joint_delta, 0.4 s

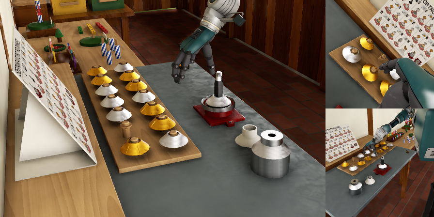R joints 12 89 -44 125 28 -52 81, 412 -363 169, -1 -2 -100, 95 -32 0, 96, tips 15 -12 123, 24 106 124, 6 106 125, -10 41 66, -21 40 59. Torso joints 825. Base. Camera 1335 397 615, -65 -63 -42, -68 73 -4

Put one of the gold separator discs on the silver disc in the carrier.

R601328520306608529189500t500500500i500500500m500499500r500500500l500500500 B500500500
